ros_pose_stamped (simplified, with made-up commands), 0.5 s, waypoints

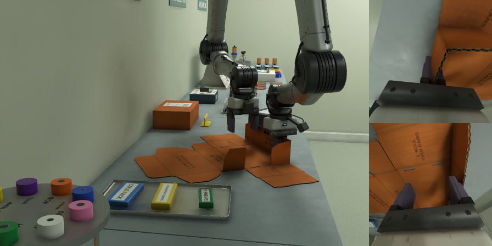R 34 -54 75, 0 0 -100, -100 0 0, 75. L -26 86 30, 1 0 -100, 100 0 1, 3. Base. Camera 696 1258 432, -32 -92 -23, -95 32 0
right_pose: {position: {x: 0.0344, y: -0.0535, z: 0.0747}, orientation: {x: -0.707, y: 0.707, z: 0.001, w: 0.000}}
right_gripper: {position: 0.0754}
left_pose: {position: {x: -0.0261, y: 0.0857, z: 0.0299}, orientation: {x: 0.707, y: 0.707, z: 0.002, w: 0.002}}
left_gripper: {position: 0.0025}
base: {forward: 0.0000, left: 0.0000, turn_left: 0.000}

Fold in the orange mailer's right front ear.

right_pose: {position: {x: -0.0390, y: -0.1138, z: 0.1046}, orientation: {x: -0.707, y: 0.707, z: -0.002, w: -0.001}}
right_gripper: {position: 0.0140}
left_pose: {position: {x: -0.0264, y: 0.0878, z: 0.0199}, orientation: {x: 0.707, y: 0.707, z: 0.000, w: 0.001}}
left_gripper: {position: 0.0005}
base: {forward: 0.0001, left: 0.0000, turn_left: 0.000}
